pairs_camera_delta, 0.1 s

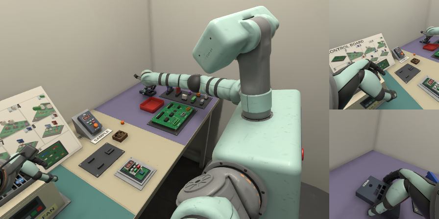R -111 -124 1202, -36 60 72, 59 -45 67, 76, tips 13 -5 104, 18 83 105, 3 84 105. L -276 145 424, 37 49 79, 74 35 -57, 32, tips 13 -9 104, 13 -70 105, 5 -37 62. Base. Camera 564, -2 -84 -54

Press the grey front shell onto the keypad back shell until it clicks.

R: position x=+0 y=+0 z=+0 grip=-9 thumb thumb_x=+0 thumb_y=+5 thumb_z=+0 index index_x=+0 index_y=-5 index_z=+0 middle middle_x=+0 middle_y=-5 middle_z=+0 | L: position x=+0 y=+0 z=+0 grip=-1 thumb thumb_x=+0 thumb_y=+0 thumb_z=+0 index index_x=+0 index_y=+0 index_z=-1 middle middle_x=+0 middle_y=+0 middle_z=+0 | base forward=+0 left=+0 turn_left=+0.0
